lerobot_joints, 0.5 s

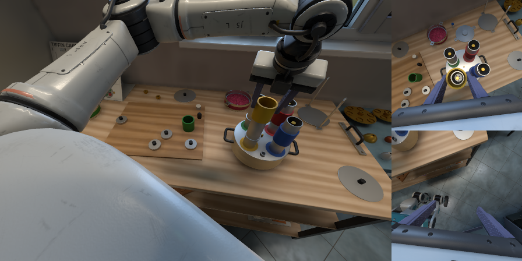R joints 18 108 8 132 -59 98 -138, 269 -349 305, 0 0 -100, 0 -100 0, 128. L joints 102 22 -87 95 -100 94 83, 536 80 276, 37 7 -93, 20 -98 0, 58. Torso joints 371. Base. Head 36 49. Camera 133 46 557, 53 39 -75, 59 -81 0
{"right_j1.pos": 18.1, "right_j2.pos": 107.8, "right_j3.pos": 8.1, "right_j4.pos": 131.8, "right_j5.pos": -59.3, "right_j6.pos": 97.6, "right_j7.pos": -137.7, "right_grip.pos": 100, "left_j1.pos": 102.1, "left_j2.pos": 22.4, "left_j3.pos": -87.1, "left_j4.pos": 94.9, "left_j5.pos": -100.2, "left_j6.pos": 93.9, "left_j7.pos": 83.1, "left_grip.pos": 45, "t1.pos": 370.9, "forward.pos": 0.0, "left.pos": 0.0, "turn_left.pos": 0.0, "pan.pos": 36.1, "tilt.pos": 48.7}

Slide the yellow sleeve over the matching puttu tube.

{"right_j1.pos": 17.6, "right_j2.pos": 108.1, "right_j3.pos": 8.5, "right_j4.pos": 131.6, "right_j5.pos": -59.2, "right_j6.pos": 97.3, "right_j7.pos": -137.8, "right_grip.pos": 100, "left_j1.pos": 96.0, "left_j2.pos": 23.2, "left_j3.pos": -91.0, "left_j4.pos": 97.3, "left_j5.pos": -106.1, "left_j6.pos": 88.9, "left_j7.pos": 85.8, "left_grip.pos": 37, "t1.pos": 370.5, "forward.pos": 0.0, "left.pos": 0.0, "turn_left.pos": 0.0, "pan.pos": 36.0, "tilt.pos": 48.7}
